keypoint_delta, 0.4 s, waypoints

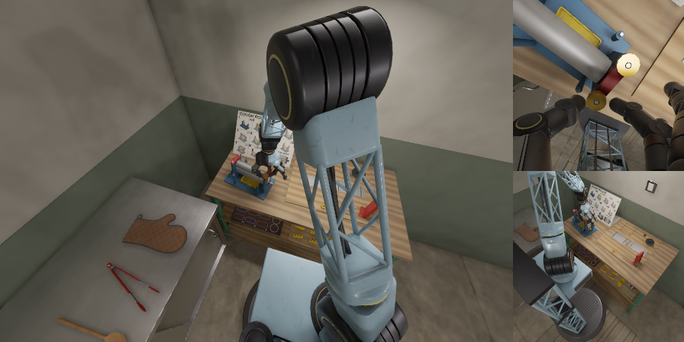R 59 718 544, 0 100 1, 99 0 10, 33, tips 0 -31 176, 30 98 174, 0 26 178, -30 97 174. Base. Head 17 52. Camera 1774, 1 79 62, 100 -1 0

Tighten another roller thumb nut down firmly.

R500508500496499494503499505t500501500i500520488m500501500r500524486 B500500500 E500500
